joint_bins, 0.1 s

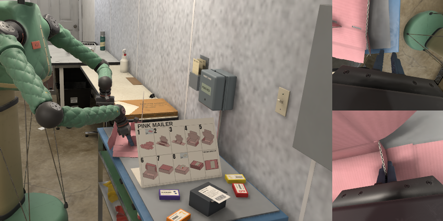R joints 54 35 -89 104 33 -68 67, 717 -50 26, 41 9 -91, 21 -98 0, 3. L joints 35 49 -68 130 49 -94 -5, 489 163 101, 2 0 -100, -98 -22 -2, 20. Torso joints 856. Base. Camera 1149 -1908 893, -12 94 -33, 99 15 6

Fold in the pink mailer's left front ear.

128 128 128 128 128 128 128 0 128 128 128 128 128 128 128 47 128 128 128 128
